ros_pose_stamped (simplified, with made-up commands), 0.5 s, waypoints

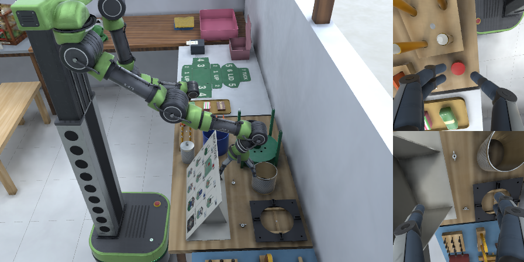R 634 -248 208, 0 0 -100, 100 0 0, 126, tips 0 -75 146, 12 74 147, -12 74 147. L 341 315 46, 0 0 -100, -98 21 0, 45, tips 0 31 146, 12 -30 146, -12 -30 146. Base. Camera 544 -1278 1327, -6 76 -65, 100 5 -4
right_pose: {position: {x: 0.6341, y: -0.2475, z: 0.2078}, orientation: {x: -0.707, y: -0.707, z: 0.001, w: 0.001}}
right_gripper: {position: 0.1261}
right_thumb: {thumb_x: 0.0000, thumb_y: -0.0748, thumb_z: 0.1456}
right_index: {index_x: 0.0115, index_y: 0.0736, index_z: 0.1468}
right_middle: {middle_x: -0.0115, middle_y: 0.0736, middle_z: 0.1467}
left_pose: {position: {x: 0.3414, y: 0.3154, z: 0.0459}, orientation: {x: 0.630, y: -0.777, z: 0.001, w: 0.001}}
left_gripper: {position: 0.0448}
left_thumb: {thumb_x: 0.0000, thumb_y: 0.0314, thumb_z: 0.1458}
left_index: {index_x: 0.0115, index_y: -0.0305, index_z: 0.1464}
left_middle: {middle_x: -0.0115, middle_y: -0.0305, middle_z: 0.1464}
base: {forward: 0.0000, left: 0.0000, turn_left: 0.000}

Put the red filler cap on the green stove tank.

right_pose: {position: {x: 0.6348, y: -0.2484, z: 0.2079}, orientation: {x: -0.707, y: -0.707, z: 0.001, w: 0.001}}
left_pose: {position: {x: 0.3396, y: 0.3152, z: 0.0333}, orientation: {x: 0.630, y: -0.777, z: 0.001, w: 0.000}}
left_gripper: {position: 0.0439}
left_thumb: {thumb_x: 0.0000, thumb_y: 0.0291, thumb_z: 0.1458}
left_index: {index_x: 0.0115, index_y: -0.0287, index_z: 0.1465}
left_middle: {middle_x: -0.0115, middle_y: -0.0287, middle_z: 0.1465}
